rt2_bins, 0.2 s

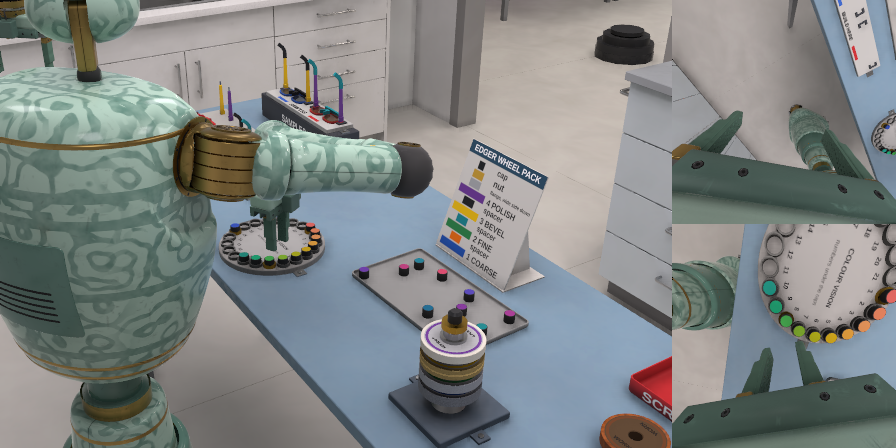R 340 -159 86, 0 1 -100, 100 -8 0, 32. L 394 483 337, 0 0 -100, 23 -97 0, 110. Base. Camera -941 -879 911, 80 37 -47, 42 -91 0

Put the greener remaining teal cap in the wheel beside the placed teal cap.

0 126 92 129 128 129 115 180 128 128 128 128 128 128 0 128 128 128
